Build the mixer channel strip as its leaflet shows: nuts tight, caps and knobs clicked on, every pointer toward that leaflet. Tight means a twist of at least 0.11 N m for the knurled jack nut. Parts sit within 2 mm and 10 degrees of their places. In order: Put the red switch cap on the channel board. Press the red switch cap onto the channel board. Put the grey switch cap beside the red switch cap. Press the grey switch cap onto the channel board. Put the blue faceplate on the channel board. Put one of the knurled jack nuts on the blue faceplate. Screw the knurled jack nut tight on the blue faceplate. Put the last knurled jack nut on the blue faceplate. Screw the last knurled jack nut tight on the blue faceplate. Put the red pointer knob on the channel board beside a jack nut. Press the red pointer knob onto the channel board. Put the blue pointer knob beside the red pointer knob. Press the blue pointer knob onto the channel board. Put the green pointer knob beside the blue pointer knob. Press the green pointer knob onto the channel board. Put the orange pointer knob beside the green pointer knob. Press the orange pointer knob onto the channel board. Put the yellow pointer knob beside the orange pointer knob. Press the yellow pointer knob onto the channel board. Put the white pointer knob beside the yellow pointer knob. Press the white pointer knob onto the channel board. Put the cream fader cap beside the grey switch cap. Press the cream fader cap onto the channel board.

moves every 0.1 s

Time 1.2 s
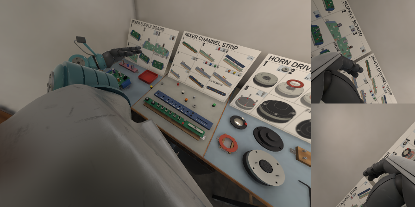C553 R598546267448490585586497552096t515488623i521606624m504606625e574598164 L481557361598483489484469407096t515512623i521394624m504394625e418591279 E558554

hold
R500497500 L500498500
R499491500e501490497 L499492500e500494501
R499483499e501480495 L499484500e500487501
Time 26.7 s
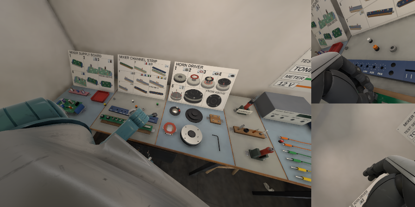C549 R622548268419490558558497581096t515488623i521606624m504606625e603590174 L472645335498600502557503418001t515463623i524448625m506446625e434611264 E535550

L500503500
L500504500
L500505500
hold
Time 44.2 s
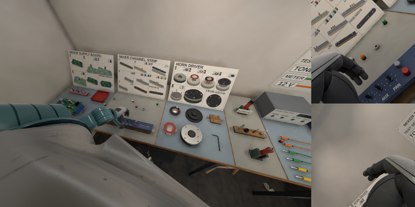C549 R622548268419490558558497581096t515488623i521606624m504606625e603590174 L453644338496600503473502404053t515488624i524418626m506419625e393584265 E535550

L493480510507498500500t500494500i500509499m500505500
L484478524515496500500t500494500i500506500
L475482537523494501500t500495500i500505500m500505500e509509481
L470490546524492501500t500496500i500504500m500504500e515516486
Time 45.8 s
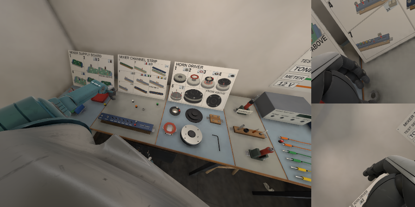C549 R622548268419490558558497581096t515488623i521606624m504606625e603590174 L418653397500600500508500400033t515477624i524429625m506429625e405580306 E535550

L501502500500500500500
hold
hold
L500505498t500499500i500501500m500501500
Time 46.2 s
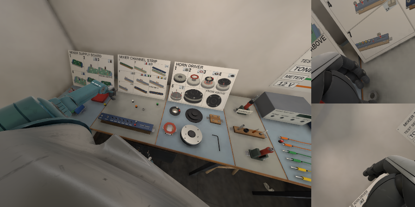C549 R622548268419490558558497581096t515488623i521606624m504606625e603590174 L418653397500600500508500400033t515477624i524429625m506429625e405580306 E535550

L500510498t500496500i500504500m500504500
L500511498
L501507500t500496500i500504500m500504500
Lt500497500i500504500m500504500
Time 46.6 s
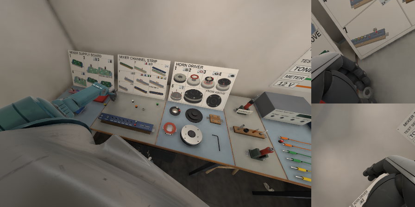C549 R622548268419490558558497581096t515488623i521606624m504606625e603590175 L418657396500600500508500400025t515473624i524433625m506433625e407582306 E535550

L500501500t500497500i500504500m500504500
Lt500496500i500504500m500504500
Lt500496500i500504500m500504500
Lt500496500i500504500m500504500
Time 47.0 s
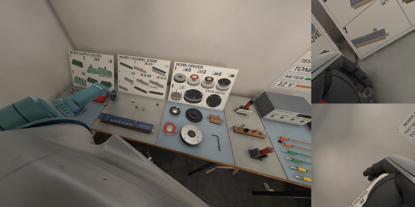C549 R622548268419490558558497581096t515488623i521606624m504606625e603590175 L418657396500600500508500400017t515471624i524438625m506438625e407582306 E535550

Lt500495500i500504500m500504500
Lt500495500i500504500m500504500
L500500500t500499500i500504500m500502500
L499489499503498501500t500495499i500501500
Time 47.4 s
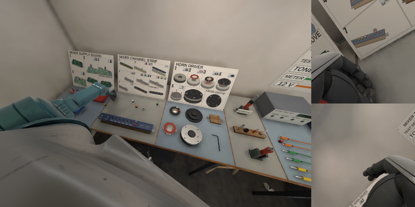C549 R622548268419490558558497581096t515488623i521606624m504606625e603590175 L418657396500600500508500400013t515470625i524441626m506441626e407582306 E535550

L497476497507496502500t500492498i499502499m500502499
L494467491516491503500
L491465485524486505500t500491498i499504499m500504499
L487469472525480504500m500505498
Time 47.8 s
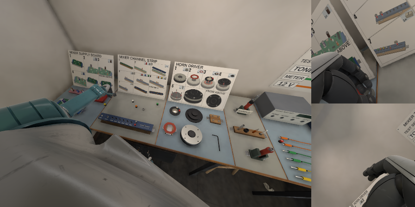C549 R622548268419490558558497581096t515488623i521606624m504606625e603590175 L415643392493597525523526406012t515468625i524441626m506441626e400584293 E535550

L484475457521475501500
L486484445508475497500
L491492438495477493500
L498500438484480490500
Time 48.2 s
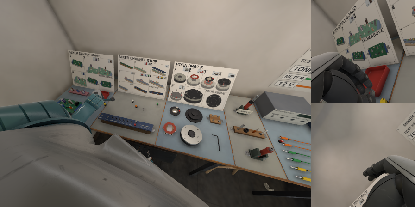C549 R622548268419490558558497581096t515488623i521606624m504606625e603590175 L410636369489595528555529421012t515468625i524441626m506441625e405596269 E535550

L502507440479482488500e499500479
L504512451480487490500
L504514465485491493500
L504513481490495495500
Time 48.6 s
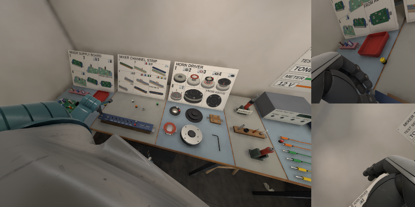C549 R622548268419490558558497581096t515488623i521606624m504606625e603590174 L411641350498600503570503429012t515468625i524441626m506441625e405596261 E535550

L502511492
L501507497
L501503499499500500500
hold
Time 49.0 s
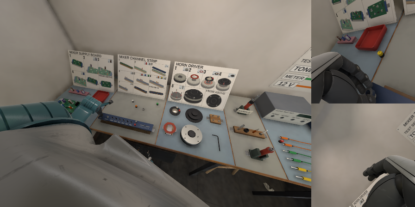C549 R622548268419490558558497581096t515488623i521606624m504606625e603590174 L411643349500600500571500429012t515468625i524441626m506441625e406596261 E535550

hold
L500501500502500500500
L499502499504500500500
L499503499
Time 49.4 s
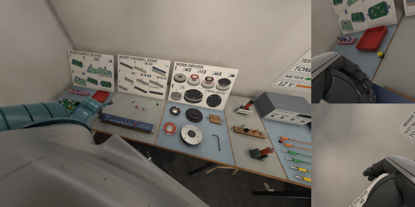C549 R622548268419490558558497581096t515488623i521606624m504606625e603590174 L411644349500600503570502429012t515468625i524441626m506441625e406596260 E535550

L500503500
L500504500
L500504500
hold
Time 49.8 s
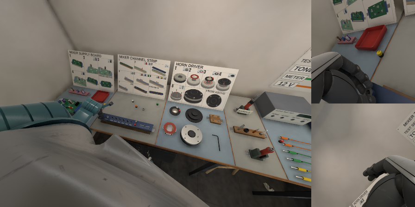C549 R622548268419490558558497581096t515488623i521606624m504606625e603590174 L411645349500600503571503429011t515468625i524441626m506441625e406597259 E535550

hold
hold
L500501501498512500500
L500501501497525500500t501493498m500504499
L500501500497540500500t500494499i500502499m500503499e462460494
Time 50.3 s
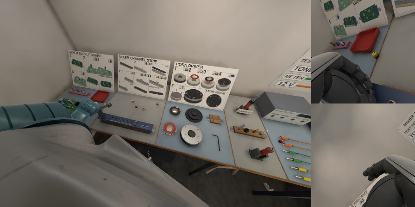C549 R622548268419490558558497581096t515488623i521606624m504606625e603590175 L411645349500600501557501418011t516468625i524442626m506442625e402593258 E535550

L500502500499550500500t500494498i500503499
L500502499500553500500e459441508
L500501499500551500500t500493498i499503499e463435525
L499500500500535499500t500493498m500504498
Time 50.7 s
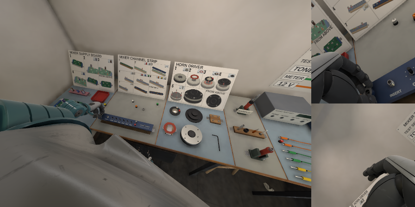C549 R622548268419490558558497581096t515488623i521606624m504606625e603590175 L411646349499600500487500401011t516468624i524441625m506441625e385569263 E535550

L499501501500515499500
Li499504499
L500500500t498492498m500503499
Lt498493498i499503499m500502499
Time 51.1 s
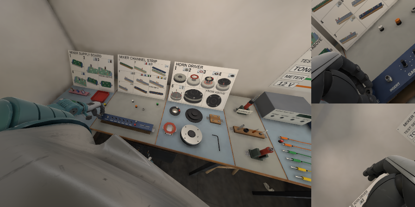C549 R622548268419490558558497581096t515488623i521606624m504606625e603590175 L411645349500600500474500404011t517468625i524442626m506442625e382561267 E535550

Lt499497499i500501499m500501499
Lt501500500i500499500m500500499
Lt500501500i500499500m500499500
Lt500502500i500498500m500498500
Lt500503500i500498500m500497500
Lt500504500i500496500m500496500
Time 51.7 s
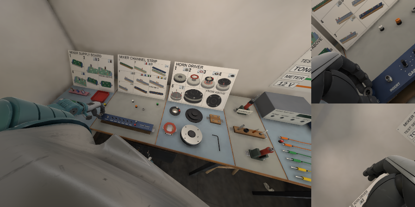C549 R622548268419490558558497581096t515488623i521606624m504606625e603590174 L411645349500600500474500403016t517471625i524439625m506440624e382562267 E535550

Lt499504500i500493500m500493501
Lt499502500
Lt499501500
hold
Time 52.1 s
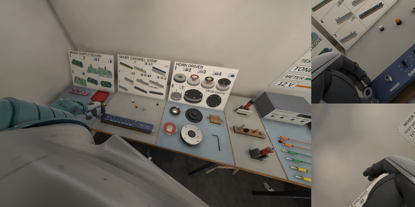C549 R622548268419490558558497581096t515488623i521606624m504606625e603590174 L411645349500600500474500403026t516474625i524432625m506433625e382562267 E535550

L501501503t499500500
L502501508e503508504
L500501510e503509504
L497500509e502506504
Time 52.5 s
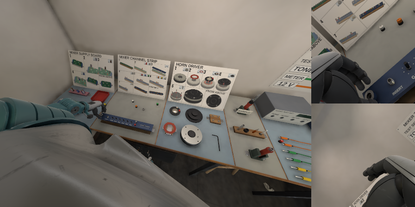C549 R622548268419490558558497581096t515488623i521606624m504606625e603590175 L411646351500600500474500403029t515477625i524432625m506433625e383564268 E535550

L495500510e502505505
L496500511t499494499e502504506
L500500512t499492498e503506506
L504500511t501491498e504509505
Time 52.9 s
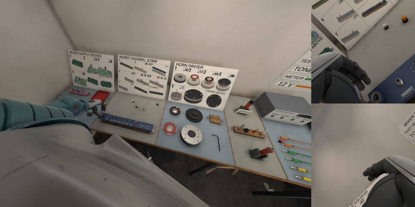C549 R622548268419490558558497581096t515488623i521606624m504606625e603590175 L410646355500600500474500403031t513479625i524432625m506433625e384566271 E535550

L508499509t503491498e505512503
L511499505t505492499e505513499
L512500500e506514495
L510501494t505499500e506513491
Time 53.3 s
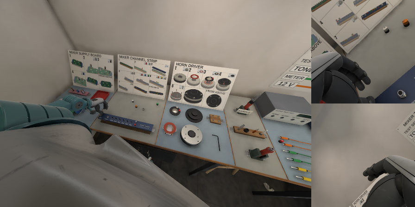C549 R622548268419490558558498581096t515488623i521606624m504606625e603590174 L413646357500600500474500403021t514469623i524432625m506433625e386571270 E535550

L507500492t503501501
L503500490t502504501
L499500491t500505501
L495501491t499506501e501502490
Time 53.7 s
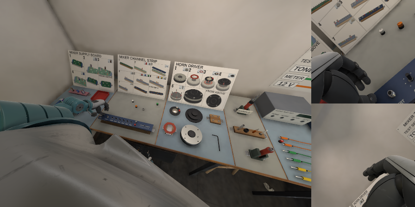C549 R622548268419490558558497581096t515488623i521606624m504606625e603590174 L415646354500600500474500403019t519467623i524432625m506433625e386573266 E535550

L492501493t497508502e502504490
L489501496t495509502e502503493
L488501500t493510502e500500498
L488502503t491508501
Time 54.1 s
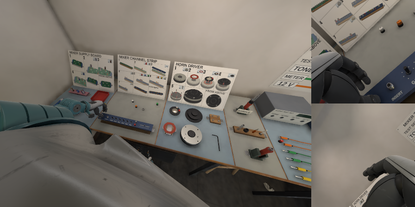C549 R622548268419490558558497581096t515488623i521606624m504606625e603590175 L412646352501600500474500403028t522476625i524432625m506433625e387574264 E535550

L490501508t489503500
L494500511t491498499
L500499511t495495499
L503500509t498494499
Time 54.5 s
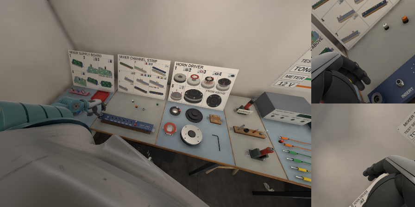C549 R622548268419490558558497581096t515488623i521606624m504606625e603590174 L410646355500600500474500403032t510480625i524432625m506433625e387573267 E535550

L507500507t501494499
L510500505t503495499
L511500500t506495500
L511500496t508496500
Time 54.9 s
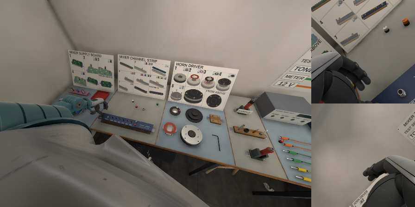C549 R622548268419490558558497581096t515488623i521606624m504606625e603590174 L413646357500600500474500404025t508472623i524432625m506433625e388575268 E535550

L508500491t509499501
L503501488t508503501
L498501488t506505501
L495502490t503508502
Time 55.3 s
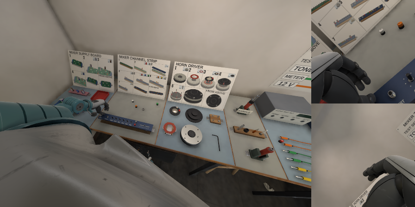C549 R622548268419490558558497581096t515488623i521606624m504606625e603590174 L415646354500600500474500404019t519466623i524432625m506433625e388575265 E535550

L492502493t500510502
L490501495t496510502
L491501497t494509501
Lt491507501
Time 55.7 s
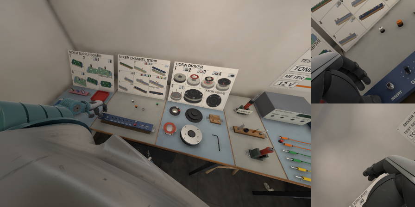C549 R622548268419490558558497581096t515488623i521606624m504606625e603590175 L413646352500600500474500403028t523476625i524432625m506433625e387574263 E535550

Lt490503500
Lt491499500
Lt493497499
Lt495495499
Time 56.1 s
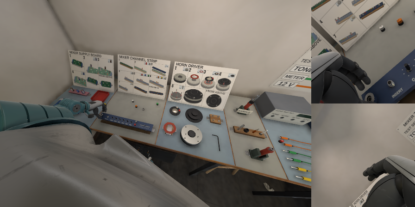C549 R622548268419490558558497581096t515488623i521606624m504606625e603590175 L412646352500600500474500403033t514481625i524432625m506433625e387574263 E535550

Lt496494499
Lt498493499
Lt499492499
Lt500491498
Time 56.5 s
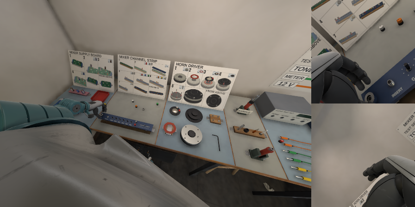C549 R622548268419490558558497581096t515488623i521606624m504606625e603590175 L412646352500600500474500403032t512480625i524432625m506433625e387574263 E535550

Lt500490498
L498500503t500490498
L496500505t501489498
L494499507t501489498
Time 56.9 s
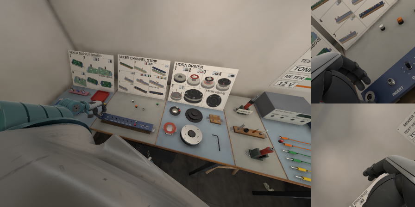C549 R622548268419490558558497581096t515488623i521606624m504606625e603590175 L411646352500600499474499403030t513478625i524432625m506433625e387573264 E535550

L495499510t502488498
L499499512t502488498
L503500512t503489498
L507500509t505492499
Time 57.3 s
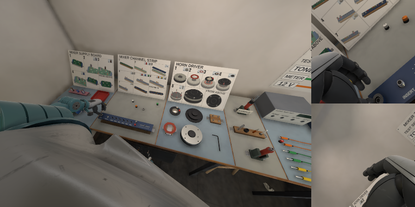C549 R622548268419490558558497581096t515488623i521606624m504606625e603590174 L410646356500600500474500403021t512469623i524432625m506433625e387573267 E535550

L509500505t505497500
L509499501t501505501
L509499497t500508502
L508500494t499507501
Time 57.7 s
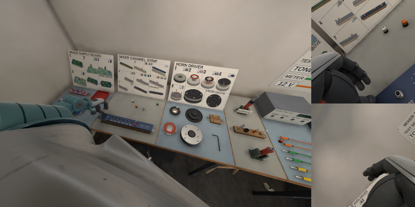C549 R622548268419490558558497581096t515488623i521606624m504606625e603590174 L413646357500600500474500403020t516468623i524432625m506433625e388575268 E535550

L504501491t499506501
L500501489t500506501
L496501489t500508502
L492501491t498511502
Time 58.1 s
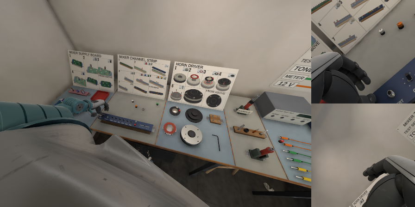C549 R622548268419490558558498581096t515488623i521606624m504606625e603590174 L415646353500600500474500403020t519468623i524432625m506433625e388575264 E535550

L489501494t496512502
L488502498t493512501
L488502501t491511501
L489501505t489505500e501501503
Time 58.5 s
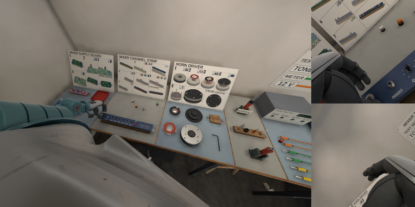C549 R622548268419490558558497581096t515488623i521606624m504606625e603590175 L412646352500600500474500403034t518482625i524432625m506433625e387574264 E535550

L493500508t492498500e503505504
L498500509t496496500e504507506
L501500510t499494499
L505500508t501494499
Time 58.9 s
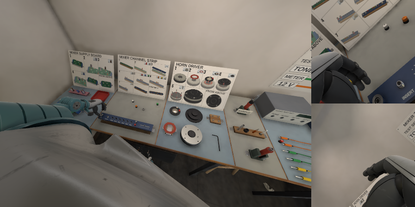C549 R622548268419490558558497581096t515488623i521606624m504606625e603590175 L410646356500600500474500403033t509481625i524432625m506433625e388576266 E535550

L508500506t503493499
L511500502t505494500
L511500497t505496500
L509500492t508498500
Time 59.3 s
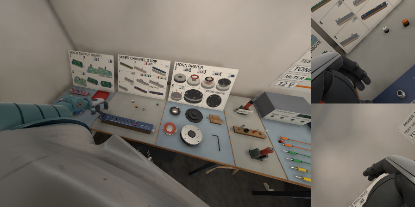C549 R622548268419490558558497581096t515488623i521606624m504606625e603590174 L414646357500600500474500404023t509471623i524432625m506433625e389577267 E535550

L506501489t509501501
L501501488t507504501
L496501489t504506502
L493501491t502509502
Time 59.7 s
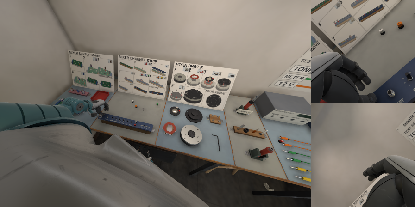C549 R622548268419490558558498581096t515488623i521606624m504606625e603590174 L415646353500600500474500403019t520467623i524432625m506433625e389578264 E535550

L491501494t498510502
L489502497t495510502
L488502501t492511502
L487502504t489509501
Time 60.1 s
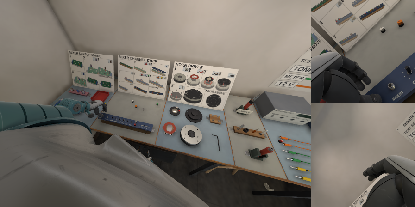C549 R622548268419490558558497581096t515488623i521606624m504606625e602590175 L412646352501600500474500403028t525476625i524432625m506433625e388576263 E535550

L485502509t487505500
L490501513t488497499
L500500514t493494499
L508500512t496494499
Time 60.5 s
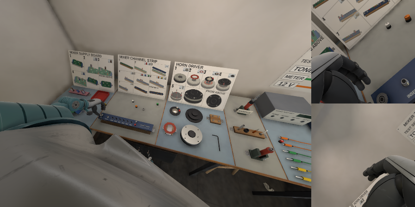C549 R622548268419490558558497581096t515488623i521606624m504606625e603590174 L409646357500600500474500403032t511480625i524432625m506433625e388575267 E535550

L513500509t500494499
L516501502t504496500
L516500495t505498500
L513500489t505499500
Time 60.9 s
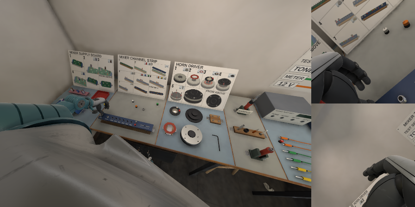C549 R622548268419490558558497581096t515488623i521606624m504606625e603590174 L415646358500600500474500403027t513474624i524432625m506433625e389578268 E535550

L508500485
L501500484
L494500485
L489500487
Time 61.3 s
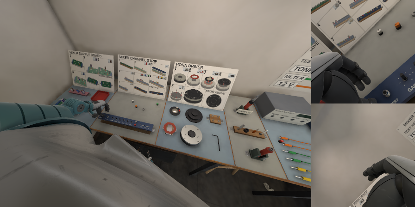C549 R622548268419490558558497581096t515488623i521606624m504606625e603590175 L416646352500600500474500403026t516474624i524432625m506433625e389578262 E535550

L486500491
L487500494t499500500e498496493
L492500497e501501495
hold
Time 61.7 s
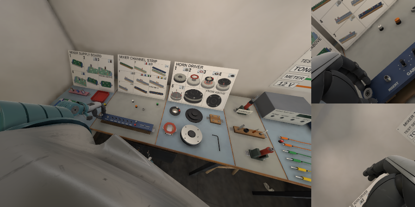C549 R622548268419490558558498581096t515488623i521606624m504606625e603590174 L411646349500600500474500403026t515474624i524432625m506433625e389576259 E535550

hold
hold
L500500500500501500500t500496500i500505500m500505500
L500500500500502500500
